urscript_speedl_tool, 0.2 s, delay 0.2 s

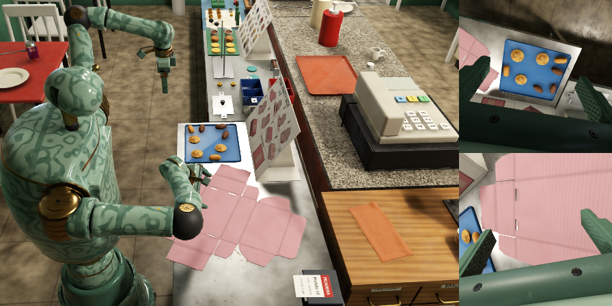R -51 1087 1044, 48 81 35, -9 44 -89, 110. L -226 874 1426, 0 100 0, -10 0 100, 110. Base. Camera 2045, 2 66 76, 100 -3 0

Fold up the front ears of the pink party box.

speedl(in_tool([-0.038, 0.150, 0.002, -0.57, 0.01, 0.09]), a=5) # right
rq_move(0) # right
speedl(in_tool([0.000, 0.000, 0.000, 0.00, 0.00, 0.00]), a=5) # left
rq_move(0) # left
set_base([0.000, 0.000, 0.00])
